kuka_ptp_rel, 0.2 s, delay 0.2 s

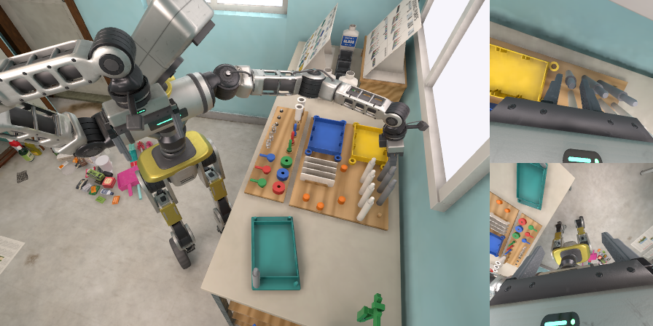R joints 156 26 -106 99 -30 98 -112, 281 -74 499, 0 0 -100, 0 -100 0, 110. L joints 61 69 -55 52 70 -75 27, 471 653 146, 21 21 -96, 71 -70 0, 34. Torso joints 467. Base. Camera 737 -102 929, -54 30 -78, 52 85 -4

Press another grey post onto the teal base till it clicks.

R: PTP_REL {A1 -0.02, A2 -0.05, A3 0.00, A4 -0.05, A5 0.00, A6 0.00, A7 0.00}
L: PTP_REL {A1 0.01, A2 -0.12, A3 -0.01, A4 -0.25, A5 0.00, A6 0.06, A7 -0.17}
L: GRIP(0.4)
